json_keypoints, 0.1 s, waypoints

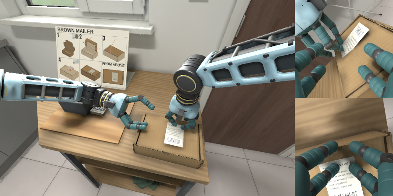R 433 -42 84, 18 -5 -98, -29 -96 -1, 14, tips 19 -15 131, 19 15 131, -19 15 131, -19 -14 131. L 409 76 111, -12 -97 -22, -68 24 -69, 54, tips 19 35 131, 19 -35 131, -19 -35 131, -19 30 131. Base. Head 11 43. Camera 129 17 460, 72 15 -68, 20 -98 0
{"right": {"points": [412.1, -36.9, 201.8, 438.3, -26.1, 83.9, 428.5, -58.8, 83.7], "thumb": [18.7, -15.2, 131.3], "index": [18.6, 15.2, 131.3], "middle": [-18.6, 14.8, 131.0], "ring": [-18.6, -14.4, 131.0]}, "left": {"points": [423.2, 191.8, 137.2, 383.4, 84.8, 85.0, 433.7, 66.7, 136.1], "thumb": [18.6, 35.0, 131.2], "index": [18.6, -35.1, 131.3], "middle": [-18.6, -35.2, 131.0], "ring": [-18.6, 29.8, 130.9]}, "base": [0.0, 0.0, 0.000], "head": [0.201, 0.749]}

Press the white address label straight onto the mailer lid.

{"right": {"points": [413.2, -37.0, 192.4, 440.2, -27.3, 74.6, 430.9, -59.4, 74.6], "thumb": [18.7, -15.0, 131.6], "index": [18.6, 15.0, 131.5], "middle": [-18.6, 16.6, 132.8], "ring": [-18.6, -24.2, 134.2]}, "left": {"points": [423.7, 192.5, 133.2, 385.0, 84.8, 81.4, 436.3, 67.5, 132.5], "thumb": [18.7, 35.2, 131.3], "index": [18.6, -35.5, 131.3], "ring": [-18.6, 40.4, 130.6]}, "base": [0.4, 0.0, -0.001], "head": [0.205, 0.747]}
